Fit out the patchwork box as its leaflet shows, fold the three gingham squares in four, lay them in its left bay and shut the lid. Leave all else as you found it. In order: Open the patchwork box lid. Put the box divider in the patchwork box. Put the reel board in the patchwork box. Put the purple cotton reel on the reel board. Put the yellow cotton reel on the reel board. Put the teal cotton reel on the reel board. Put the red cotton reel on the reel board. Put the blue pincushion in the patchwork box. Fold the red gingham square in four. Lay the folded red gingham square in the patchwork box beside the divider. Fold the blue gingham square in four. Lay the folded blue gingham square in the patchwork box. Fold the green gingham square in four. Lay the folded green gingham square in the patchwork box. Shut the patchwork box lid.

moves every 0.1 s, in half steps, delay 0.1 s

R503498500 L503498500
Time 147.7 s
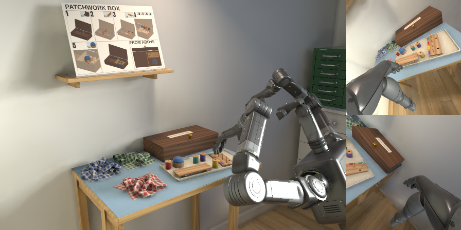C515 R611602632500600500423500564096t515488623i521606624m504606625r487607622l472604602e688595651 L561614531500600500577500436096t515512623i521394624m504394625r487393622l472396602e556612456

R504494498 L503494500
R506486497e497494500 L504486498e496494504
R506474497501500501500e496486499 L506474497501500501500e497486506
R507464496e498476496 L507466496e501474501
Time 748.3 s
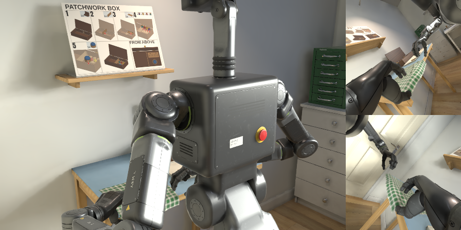C515 R510642510441580489422440481044t515517625i523576626m506576626r490540566l478539559e631607537 L462641473527575561468567432044t515483624i524424625m506424625r490459566l479461559e486599374

R507500493495520511500 L504506498514492494500
R505502494498518514500 L504510498514492494500
R505504494498514517500 L507512498517492494500
R504508496499512518500 L506514500515492495500
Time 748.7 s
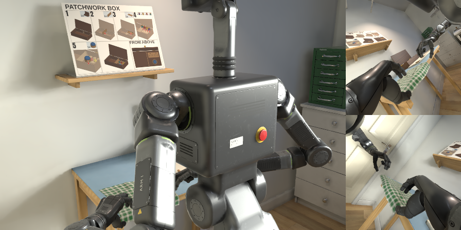C515 R511642508433574495426433494044t515517625i523576626m506576626r490540566l478539559e636609520 L463642472526566570476575438044t515483624i524424625m506424625r490459566l479461559e493602376

R503510494501510520500 L506514500514492494500
R501514493499510521500 L506514500514494494500
R500518492499510521500 L506516500515494495500
R498520493501510520500 L506516503515492495500
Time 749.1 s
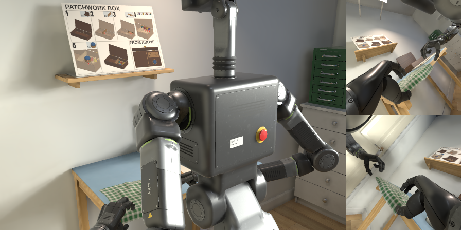C515 R511643506423564501436423500044t515517625i523576626m506576626r490540566l478539559e637610512 L464645472524557579482582446044t515483624i524424625m506424625r490459566l479461559e499606380

R498520493502510521500 L506518503514492494500
R497522494501508523500 L503518506513494495500
R496522496501508520500 L499516510508496497500
R489522503499506513500 L495516517
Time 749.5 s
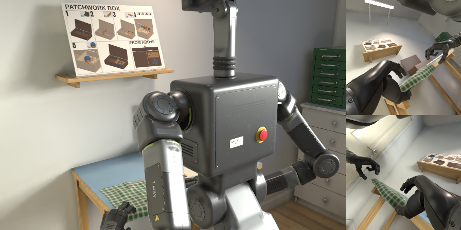C515 R511647505414550507450414503044t515517625i523576626m506576626r490540566l478539559e634613505 L465649472522547586488588455044t515483624i524424625m506424625r490459566l479461559e502610385

R483522512 L491514524
R479516519 L490510526
R481508520 L489504523e496512516
R481502518500500500500 L492500517
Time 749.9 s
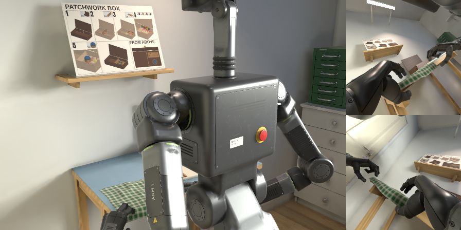C515 R508651506411545509455411505044t515517625i523576626m506576626r490540566l478539559e629617505 L464651476522545586489589456044t515483624i524424625m506424625r490459566l479461559e500613388

R483502515 L493498516
R488500513 L495500514
R492498512 L495498511
R493498507 L497498509
